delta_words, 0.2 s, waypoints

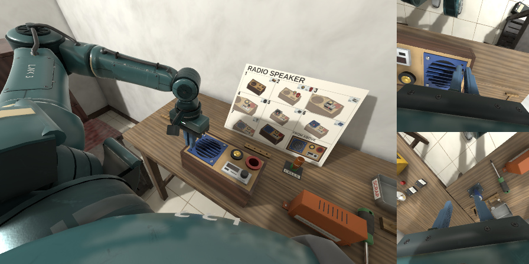R 531 258 -102, 0 100 1, -52 -1 85, 49. L -26 382 331, 0 100 0, -81 0 59, 8. Base. Head 37 45. Camera 1321, 0 71 71, 100 0 0

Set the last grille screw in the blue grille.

R right 0 L left 1 down 12 near 3 tipaway 0 close 8 B500500500
